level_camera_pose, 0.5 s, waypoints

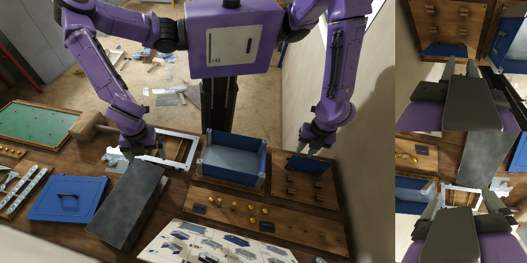R -188 523 316, 0 100 0, -100 0 -8, 94. L 369 600 370, 0 100 0, -93 0 37, 30. Base. Camera 765, -3 78 62, 100 4 0
R453631329500600500400500492094 L592650342500600500407500537030 B500500500

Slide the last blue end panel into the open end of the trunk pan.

L603654342500600500417500445030
